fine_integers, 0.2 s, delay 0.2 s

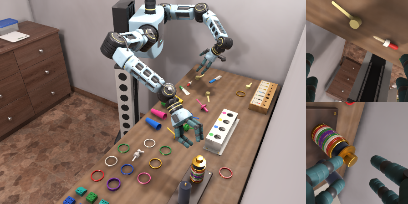R 380 -719 959, 60 -56 -57, 70 4 71, 36, tips 19 -26 131, 19 26 131, -19 26 131, -19 -26 131. L 382 7 930, -49 34 -80, -6 -93 -36, 112, tips 19 66 131, 19 -66 131, -19 -66 131, -19 66 131. Base. Camera 362 -1446 1665, -16 79 -59, 98 20 0
37989,-71877,95902,17016,13636,1631,3587,1857,-2612,13112,1857,2595,13128,-1857,2595,13128,-1857,-2594,13128,38243,676,92964,-26731,-462,7164,11170,1857,6610,13104,1857,-6609,13104,-1857,-6609,13104,-1857,6613,13102,0,0,0

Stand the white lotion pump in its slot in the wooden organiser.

28752,-72513,89613,19838,15126,-418,3588,1857,-2637,13103,1857,2573,13055,-1857,2573,13055,-1857,-2571,13055,38250,689,92967,-26731,-465,7160,11170,1857,6610,13104,1857,-6609,13104,-1857,-6609,13104,-1857,6613,13102,0,0,0
